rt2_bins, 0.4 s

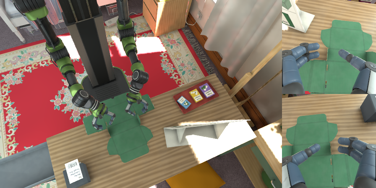R 623 -111 996, 67 0 -74, 0 -100 0, 40, tips 0 -29 129, 12 28 131, -12 28 131. L 624 99 997, 67 0 -74, 0 -100 0, 44, tips 0 31 132, 12 -30 133, -12 -30 133. Base. Camera 1015 -72 2198, -38 18 -91, 39 92 1

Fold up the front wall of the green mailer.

0 128 128 128 128 128 128 175 128 128 128 128 128 128 128 128 128 128 128 128 128 128 128 0 128 156 135 128 102 136 128 100 135 128 128 128
